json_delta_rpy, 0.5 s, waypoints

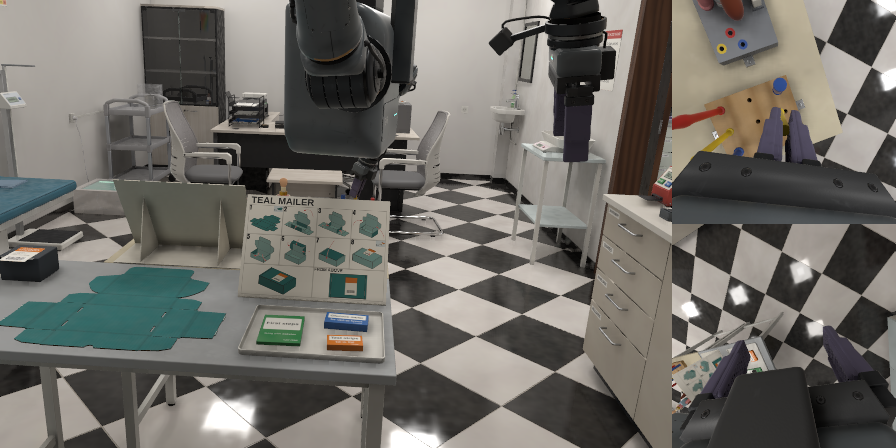R 374 -359 581, 12 19 -97, 2 -98 -19, 94. L -135 866 186, -32 12 -94, 35 94 1, 11. Base. Camera 240 -1185 681, -20 94 -28, 97 22 4

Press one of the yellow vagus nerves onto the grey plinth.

{"right": {"position": {"x": 0.0, "y": -0.1, "z": 0.1}}, "left": {"position": {"x": -82.0, "y": -93.8, "z": 12.5}, "rotation": {"roll": -0.3, "pitch": -0.1, "yaw": 0.1}, "grip": 0.00}, "base": {"forward": -0.1, "left": 0.1, "turn_left": 0.0}}
